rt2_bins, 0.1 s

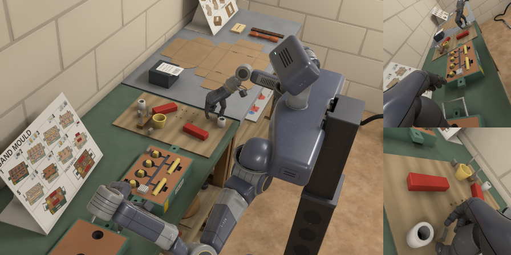R 406 -353 897, 0 0 -100, 81 59 0, 20, tips 15 22 124, 15 71 126, 7 44 74, -10 40 66, -21 39 59. L 391 422 1063, 6 -16 -98, -34 92 -17, 96, tips 15 12 123, 21 -106 124, 4 -106 125, -13 -107 122, -28 -104 102. Base. Camera -111 1221 2109, 29 -74 -61, -91 -41 7

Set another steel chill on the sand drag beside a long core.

0 128 128 128 128 128 128 205 128 130 128 128 126 128 128 128 128 128 128 128 128 128 128 128 128 128 128 128 128 0 128 128 128 128 128 128 128 128 128 128 128 128 128 128 128 128 128 128
